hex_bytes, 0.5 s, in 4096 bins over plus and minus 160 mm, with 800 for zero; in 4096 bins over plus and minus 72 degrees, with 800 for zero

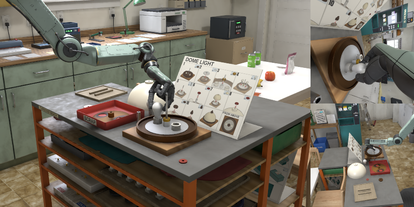R 7 488 1436, -27 79 -55, 90 0 -44, 25, tips 20 26 149, 20 86 150, 8 54 75, -13 52 67. Base. Camera 606, 0 31 95, 100 1 0

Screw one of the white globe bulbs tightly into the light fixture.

800800800800800800B517FB79C8018008578018007F98348007EC82D800800800
